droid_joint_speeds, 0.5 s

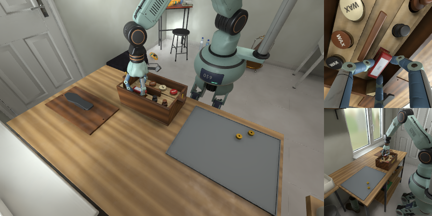R joints 27 34 95 9 40 -34, 472 -240 109, 7 1 -100, 100 1 7, 46, tips 0 -17 146, 30 22 147, -30 22 147. Torso joints 268. Base. Camera 888 145 561, -59 -36 -72, -53 85 1

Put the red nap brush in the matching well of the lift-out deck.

[0.00, 0.00, 0.00, 0.00, 0.00, 0.00, 0.57, 0.000, -0.026, 0.006, 0.019, 0.021, 0.003, -0.018, 0.021, 0.003, 0.000, 0.000, 0.000, 0.000]
